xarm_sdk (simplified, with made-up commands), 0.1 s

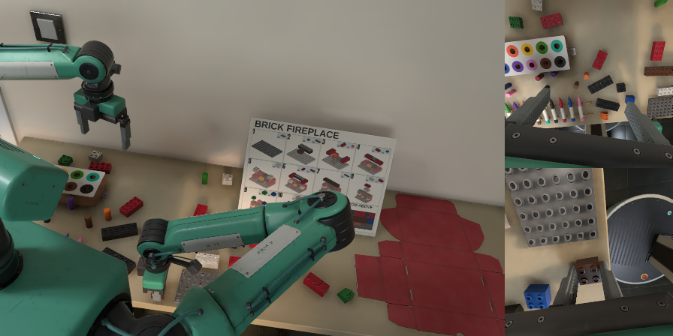R 341 -81 19, 0 1 -100, -94 -33 -1, 30. L 522 169 284, 0 0 -100, 0 -100 0, 110. Base. Camera -157 -418 1012, 70 20 -68, 37 -92 11
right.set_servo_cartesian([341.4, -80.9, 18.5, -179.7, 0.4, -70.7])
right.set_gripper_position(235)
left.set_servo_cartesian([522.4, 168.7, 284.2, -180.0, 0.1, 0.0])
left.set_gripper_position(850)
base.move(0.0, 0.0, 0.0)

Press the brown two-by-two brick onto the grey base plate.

right.set_servo_cartesian([341.8, -81.9, 43.9, -179.7, 0.4, -70.7])
right.set_gripper_position(159)
base.move(0.2, 0.1, 0.0)
